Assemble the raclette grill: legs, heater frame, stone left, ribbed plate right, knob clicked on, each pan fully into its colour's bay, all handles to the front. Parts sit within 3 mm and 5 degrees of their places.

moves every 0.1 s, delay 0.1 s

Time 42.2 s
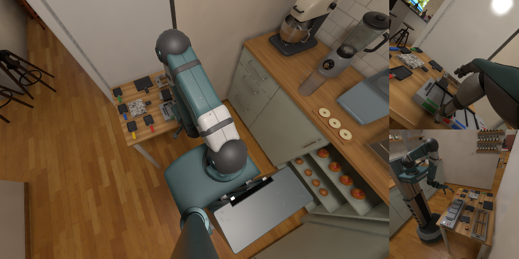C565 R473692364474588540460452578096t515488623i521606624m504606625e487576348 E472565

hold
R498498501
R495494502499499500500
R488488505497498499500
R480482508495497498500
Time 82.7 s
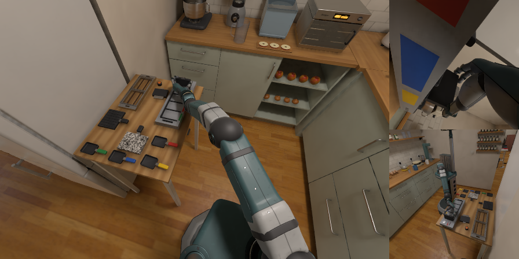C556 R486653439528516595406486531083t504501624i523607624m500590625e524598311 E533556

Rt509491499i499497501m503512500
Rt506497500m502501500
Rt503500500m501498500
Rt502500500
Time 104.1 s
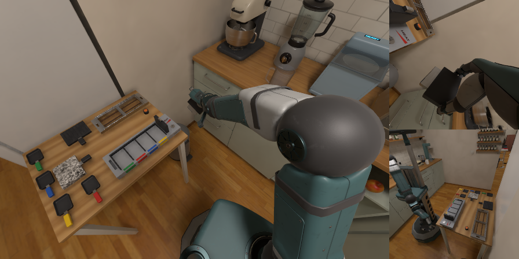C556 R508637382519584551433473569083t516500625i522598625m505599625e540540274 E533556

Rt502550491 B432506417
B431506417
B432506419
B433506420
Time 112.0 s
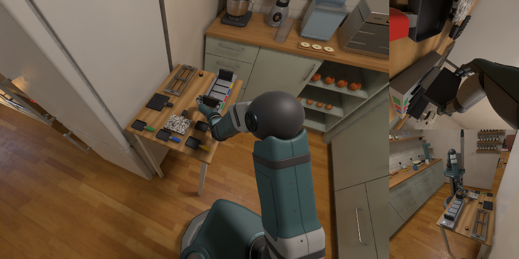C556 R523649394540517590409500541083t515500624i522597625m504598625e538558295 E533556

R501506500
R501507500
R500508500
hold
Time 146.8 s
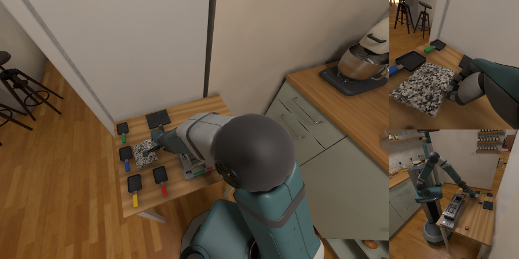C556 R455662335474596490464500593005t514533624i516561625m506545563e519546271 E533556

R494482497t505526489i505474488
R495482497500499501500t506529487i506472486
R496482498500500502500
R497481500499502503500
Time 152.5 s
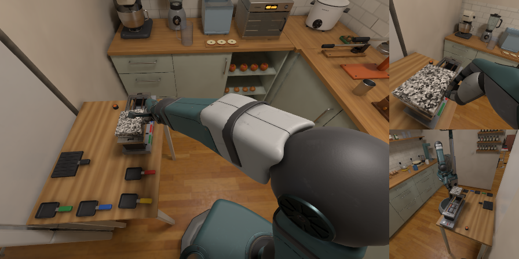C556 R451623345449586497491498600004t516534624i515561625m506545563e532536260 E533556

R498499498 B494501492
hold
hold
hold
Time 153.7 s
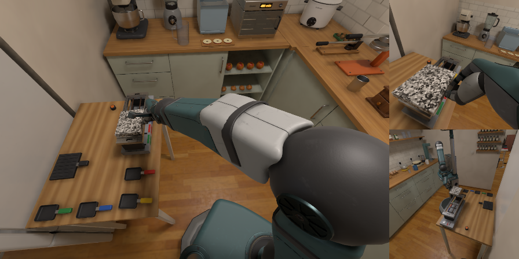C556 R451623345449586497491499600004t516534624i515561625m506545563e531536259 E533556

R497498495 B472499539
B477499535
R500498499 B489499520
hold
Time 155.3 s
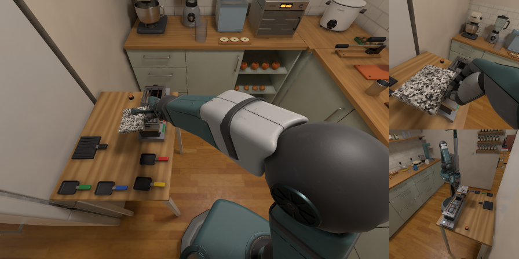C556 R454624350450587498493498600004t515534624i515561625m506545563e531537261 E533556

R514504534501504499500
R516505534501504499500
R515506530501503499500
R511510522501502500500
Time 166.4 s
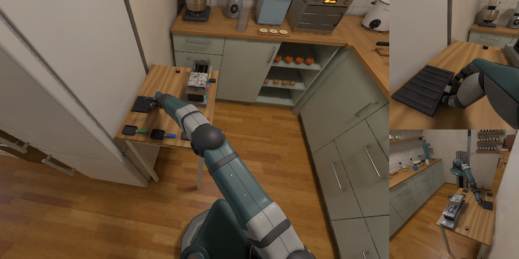C556 R440670410441580509515500599020t515522624i516572625m506543575e511599305 E533556

Rt500504500i500495500
Rt499504500i499495500
Rt499504500i499495500
Rt499504500i500495500
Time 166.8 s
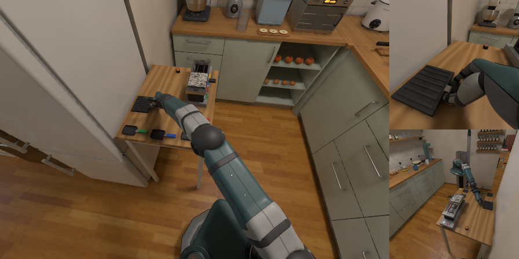C556 R440670410441580509515500599013t516527625i515566626m506543575e511599305 E533556

Rt500505500i501494500
Rt500505498i501494498m500500499
Rt501517494i503483493m500500497
Rt502528489i505473488
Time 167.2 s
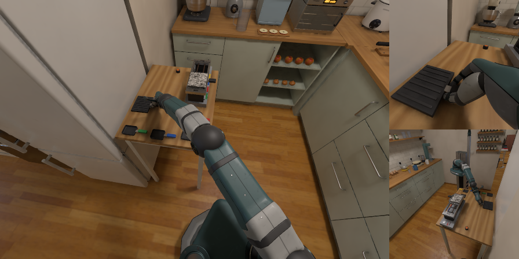C556 R440670410441580509515500599010t516529624i516562626m506544574e511599305 E533556

Rt503531487i505472487m500500497
Rt502523492i504480492m500500497
Rt501516495i502487495m500500497
Rt501514496i501488496m500500497
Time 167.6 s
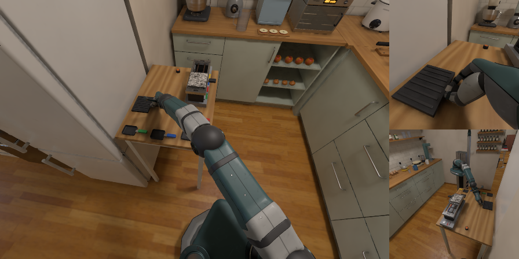C556 R440670410441580509515500599006t516531624i517560625m506544570e511599305 E533556

Rt501517494i501485494m500500497
Rt502512496i502489496m500500497
R500499500t502512497m500500497
R500494500m500500497
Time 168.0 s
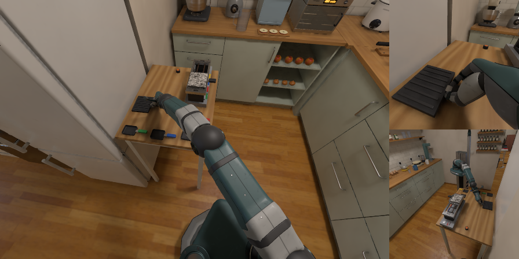C556 R440670410441580509515500599006t515531623i516560625m506544567e511599305 E533556

R500489500m500500497
R499485500t502514496i501487496m500501498
R500482499t503517494i502484494
R502479494t504520493i503481493m500501499
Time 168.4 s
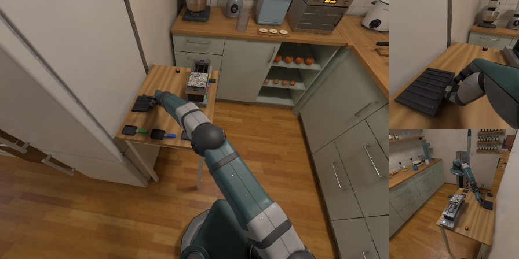C556 R440666410441580509514500599007t515531624i516561625m507544563e511597305 E533556

R507477488t504523491i504477491
R512471479t504526490i505475489
R517463471t505529488i506472487
R520456465
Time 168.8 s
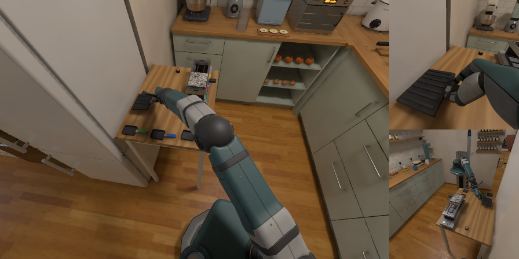C556 R444656404441580509515499599007t515531624i515561625m507545562e513583301 E533556

R522453461
R522452460
R521454461
R519460465
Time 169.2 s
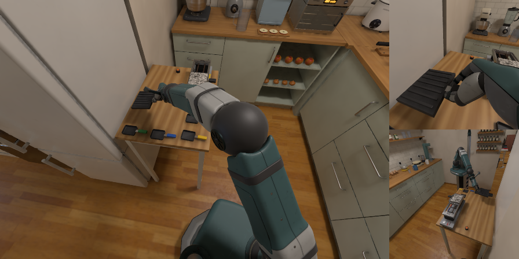C556 R454636388441580510515499599006t516531624i516560625m507545562e521558288 E533556

R515467472
R509477480
R504485487
R501492494
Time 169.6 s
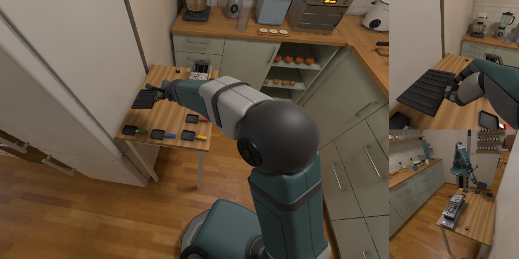C556 R460624378441580510515499599006t516532624i516560625m507545562e528545276 E533556

hold
hold
hold
hold
hold
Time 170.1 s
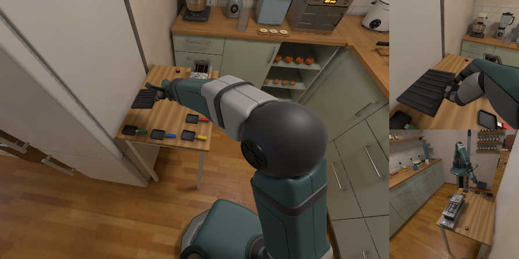C556 R460623377441580509515499599006t516532624i515560625m507545562e529544275 E533556

R499498498
R498498498
hold
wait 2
B502500500
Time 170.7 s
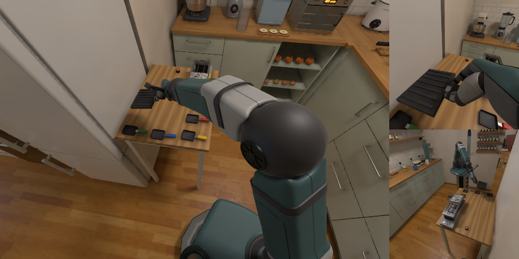C556 R460623377441580509515499599006t516532624i515560625m507545562e529544275 E533556

B508500499
B518500499
B528500498
B537500496
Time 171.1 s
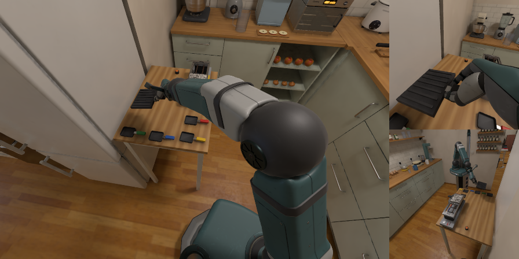C556 R460623377441580509515499599006t516532624i516560625m507545562e528544274 E533556

B544500495
B552500496
B558500496
B562499495
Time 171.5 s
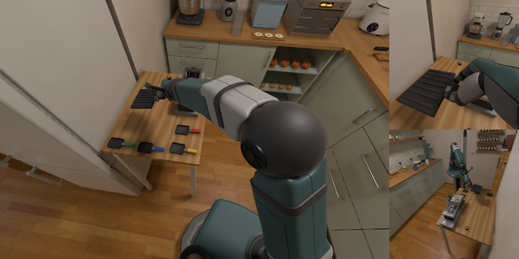C556 R460623377441580509515499599006t516532624i516560625m507545562e527544272 E533556

B566499495
B568500497
B569500498
B569500495
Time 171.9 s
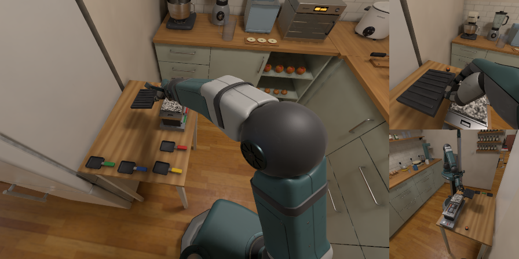C556 R460623377441580509515499599006t516532624i516560625m507545562e527544272 E533556

B568499495
B565499496
B560500497
B554500498
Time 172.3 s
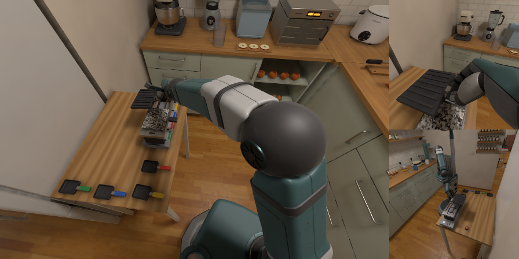C556 R460623377441580509515500599006t516532624i515560625m507545562e527544272 E533556

B548500497
B540500497
B532500498
B523500498
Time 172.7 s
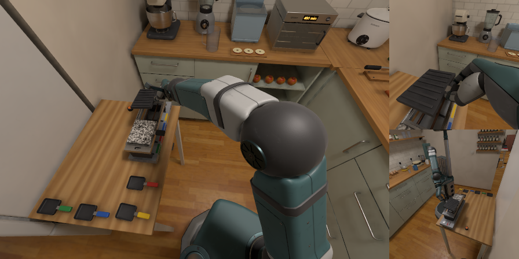C556 R460624377441580509515500599006t516532624i515560625m507545562e527544273 E533556

B513500499
hold
hold
hold
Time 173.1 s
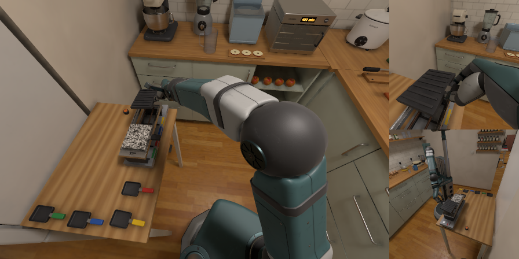C556 R460623377441580509515500599006t516532624i515560625m507545562e529544275 E533556

hold
R501500497
R500502491501499501500
R499506484502498500500
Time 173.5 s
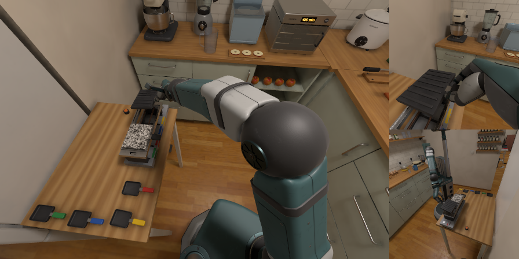C556 R460624376441580509515499599006t516532624i515560625m507545562e529544274 E533556

R498511480502497500500
R498516482502497500500
R498518487
R499515493500499501500
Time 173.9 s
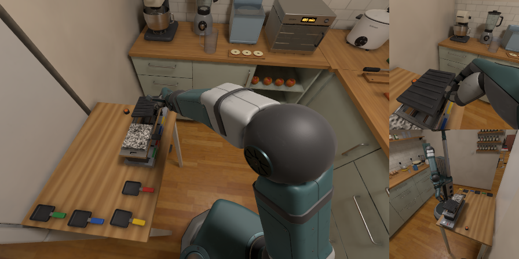C556 R460630370442581509510496599006t516532624i516560625m507545562e529542272 E533556

R499509496
R499504498
hold
R499499499
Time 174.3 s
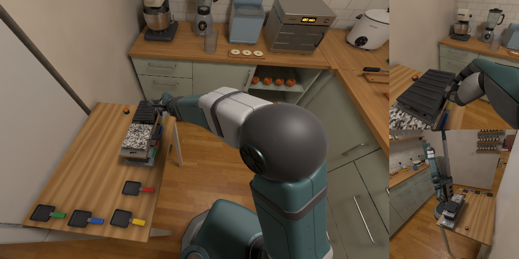C556 R460634369441581509510497599006t516532624i515560625m507545562e528543274 E533556

hold
hold
R499501498
R499505497
R499507498
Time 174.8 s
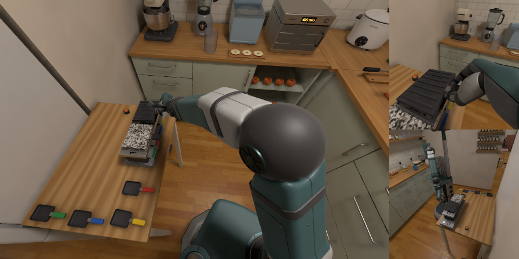C556 R460635368441581509510497599006t516532624i516560625m507545562e528544274 E533556

R499507499
R499507499
R498508499501499501500
R498508499
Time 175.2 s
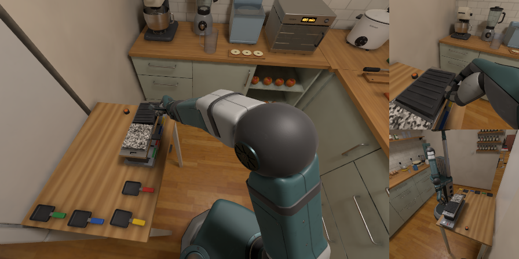C556 R459638368441580509510496599006t516532624i516560625m507545562e527545275 E533556

R499507499
R500504499
hold
hold
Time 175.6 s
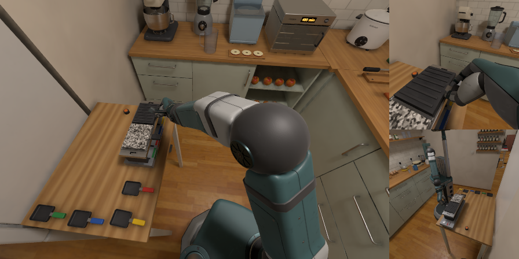C556 R459641368441580509510496599006t517532624i516560625m507545562e526546276 E533556

R501500499499500499500t503522492i504479492
Rt501508498i501493498
R501499500500500500500t500499500i500501500
R501498500t499497500i499503500
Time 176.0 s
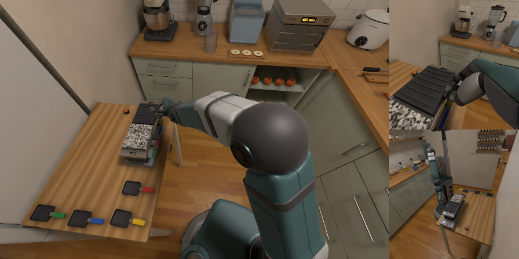C556 R459641368441581508510496599007t517532624i516561625m507545562e526546276 E533556

Rt500495500i500504500
R502498500t500488500i500512500m500499505
Rt499489500i500514500m500499504
R502499499t499493500i500509500m500499508
